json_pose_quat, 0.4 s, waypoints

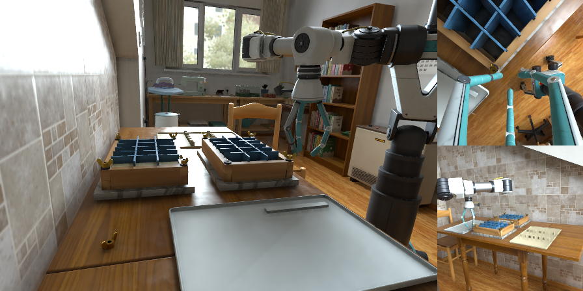R 368 -354 96, -7 5 -100, -76 64 8, 42, tips 0 -27 199, 25 14 200, -24 14 200. Base. Camera 1112 -324 288, -90 -35 -26, -38 92 5
{"arm": {"position": [0.368, -0.354, 0.096], "rotation": [0.021, 0.421, -0.906, -0.037], "gripper": 0.042, "thumb": [0.000, -0.027, 0.199], "index": [0.025, 0.014, 0.200], "middle": [-0.024, 0.014, 0.200]}, "base": [0.000, 0.000, 0.000]}

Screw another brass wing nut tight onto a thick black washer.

{"arm": {"position": [0.394, -0.363, 0.096], "rotation": [0.019, 0.455, -0.890, -0.037], "gripper": 0.041, "thumb": [0.000, -0.026, 0.199]}}
